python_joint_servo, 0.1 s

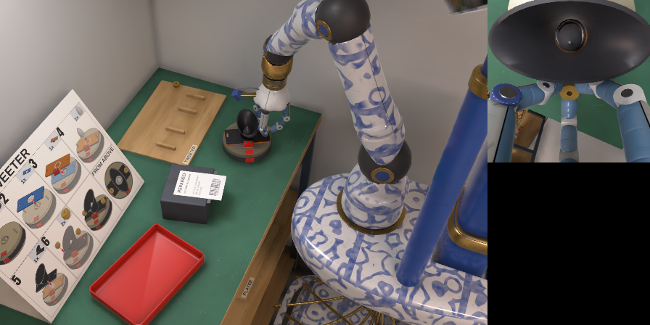R joints -9 19 -42 128 27 41 38, 377 -149 885, 5 6 -100, -1 -100 -6, 14, tips 0 -15 146, 14 8 146, -12 7 146. Torso joints 493. Base. Camera 27 888 1946, 25 -63 -74, -92 -39 1
arm.servo_j([-0.155, 0.333, -0.732, 2.227, 0.467, 0.710, 0.667])
arm.gripper.move(0.014)
arm.move_thumb(0.000, -0.015, 0.146)
arm.move_index(0.014, 0.008, 0.146)
arm.move_middle(-0.012, 0.007, 0.146)
torso.move(0.493)
base.move(0.000, 0.000, 0.000)

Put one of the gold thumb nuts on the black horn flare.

arm.servo_j([-0.144, 0.346, -0.721, 2.231, 0.485, 0.697, 0.650])
arm.gripper.move(0.000)
arm.move_thumb(0.000, -0.007, 0.142)
arm.move_index(0.001, 0.000, 0.138)
arm.move_middle(0.001, 0.003, 0.140)
